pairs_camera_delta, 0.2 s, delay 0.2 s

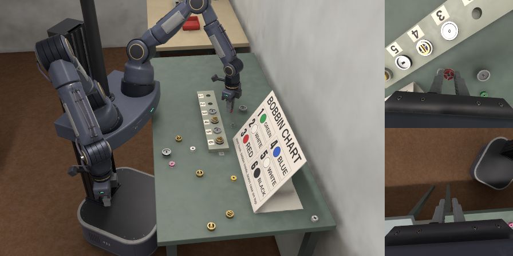R -285 241 1249, -1 76 65, -11 -65 76, 15. L 180 -96 1773, 0 76 65, 51 -56 65, 23. Base. Camera 1155, 0 -76 -65

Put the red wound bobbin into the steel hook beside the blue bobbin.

R: position x=+0 y=+0 z=+0 | L: position x=-71 y=-23 z=+27 rotation rx=-0.3 ry=-10.4 rz=-8.8 grip=-22 | base forward=+0 left=+0 turn_left=+0.0
